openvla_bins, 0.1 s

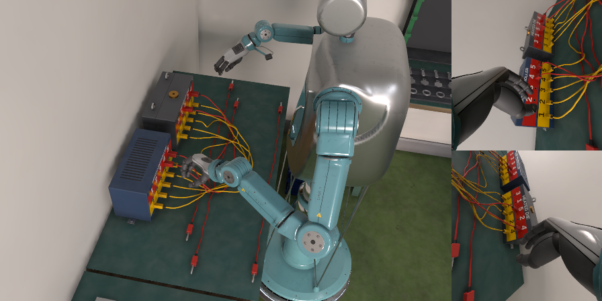R -8 -320 1809, -41 46 79, -77 29 -57, 22, tips 15 28 125, 24 65 125, 7 65 125. L -115 90 1428, -55 59 59, 45 80 -38, 22, tips 15 -28 124, 24 -65 125, 6 -65 125. Base. Camera 2048, 3 -68 -73

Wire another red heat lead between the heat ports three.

132 125 136 124 138 136 59 128 128 128 128 128 128 128 128 128 128 137 124 132 122 117 60 128 128 128 128 128 128 128 128 128 128 128 128
